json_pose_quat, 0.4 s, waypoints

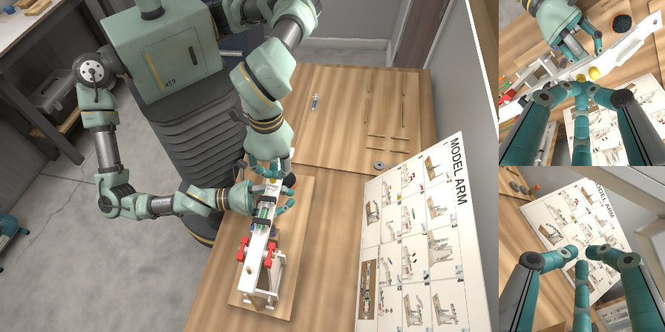R 580 57 140, 54 84 5, 71 -49 50, 12, tips 0 -14 147, 11 7 146, -12 7 147. L 577 24 276, 1 0 -100, -69 72 -1, 0, tips 0 7 147, 6 -4 148, -7 -4 147. Base. Camera 896 -140 799, -56 20 -81, 50 85 -13
{"right": {"position": [0.580, 0.057, 0.140], "rotation": [0.169, -0.497, -0.475, -0.706], "gripper": 0.012, "thumb": [0.000, -0.014, 0.147], "index": [0.011, 0.007, 0.146], "middle": [-0.012, 0.007, 0.147]}, "left": {"position": [0.577, 0.024, 0.276], "rotation": [0.003, -0.374, 0.927, -0.002], "gripper": 0.000, "thumb": [0.000, 0.007, 0.147], "index": [0.006, -0.004, 0.148], "middle": [-0.007, -0.004, 0.147]}, "base": [0.000, 0.000, 0.000]}

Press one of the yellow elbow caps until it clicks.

{"right": {"position": [0.590, 0.071, 0.143], "rotation": [0.169, -0.499, -0.475, -0.705], "index": [0.012, 0.007, 0.146], "middle": [-0.012, 0.007, 0.146]}, "left": {"position": [0.576, 0.023, 0.277], "rotation": [0.004, -0.374, 0.927, -0.003], "thumb": [0.000, 0.003, 0.144], "index": [0.000, 0.000, 0.144], "middle": [-0.001, -0.001, 0.144]}}
